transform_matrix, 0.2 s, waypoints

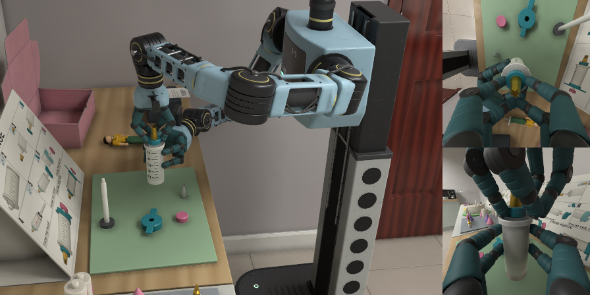R 492 122 123, 58 81 0, 81 -58 1, 36, tips 18 -26 131, 19 25 130, -19 25 130, -19 -27 131. L 497 109 178, -1 0 -100, 100 6 -1, 25, tips 19 20 131, 19 -21 131, -19 -5 126, -19 6 126. Base. Camera 564 1358 851, -16 -85 -50, -98 18 2
right matrix: -0.006 0.814 0.581 0.492 0.004 -0.581 0.814 0.122 1.000 0.008 0.000 0.123; gripper: 0.036; thumb: 0.018 -0.026 0.131; index: 0.019 0.025 0.130; middle: -0.019 0.025 0.130; ring: -0.019 -0.027 0.131
left matrix: -0.059 0.998 -0.006 0.497 0.998 0.058 -0.003 0.109 -0.002 -0.006 -1.000 0.178; gripper: 0.025; thumb: 0.019 0.020 0.131; index: 0.019 -0.021 0.131; middle: -0.019 -0.005 0.126; ring: -0.019 0.006 0.126
base: 0.000 0.000 0.000

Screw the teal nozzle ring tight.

right matrix: -0.004 0.813 0.582 0.492 0.005 -0.582 0.813 0.123 1.000 0.006 -0.001 0.123; gripper: 0.021; thumb: 0.019 0.003 0.119; index: 0.019 -0.018 0.104; middle: -0.019 -0.018 0.104; ring: -0.019 0.017 0.107
left matrix: 0.063 0.998 -0.002 0.495 0.998 -0.063 -0.005 0.109 -0.005 -0.002 -1.000 0.178; gripper: 0.011; thumb: 0.018 -0.009 0.116; index: 0.019 0.021 0.105; middle: -0.019 0.019 0.108; ring: -0.019 -0.019 0.108
base: 0.000 0.000 -0.001
